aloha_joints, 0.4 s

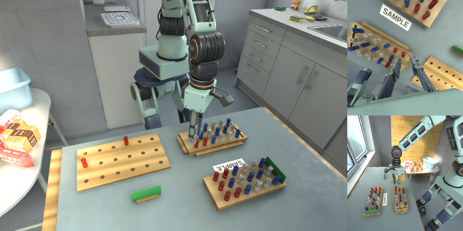R joints 40 31 20 105 -14 46 -43, 469 -203 97, 1 0 -100, 50 -87 1, 30. Torso joints 349. Base. Camera 828 -549 563, -63 46 -63, 56 83 4
[0.703, 0.546, 0.343, 1.829, -0.247, 0.801, -0.757, 0.22, 0.349, 0.000, 0.000, 0.000]

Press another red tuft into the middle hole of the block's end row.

[0.882, 0.506, 0.333, 1.866, -0.221, 0.802, -0.956, 0.22, 0.349, 0.000, 0.000, 0.000]
